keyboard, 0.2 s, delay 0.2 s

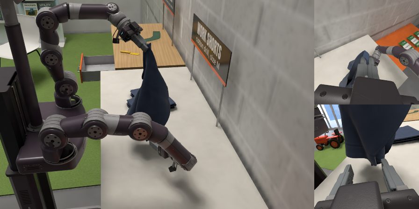R 24 899 1079, -55 17 81, 83 0 56, 63. L -39 480 1199, 69 55 -47, -56 -1 -83, 4. Base. Camera 1857, 1 54 84, 100 -2 0

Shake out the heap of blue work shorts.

R> a6 f3 w16 x5 L> z2
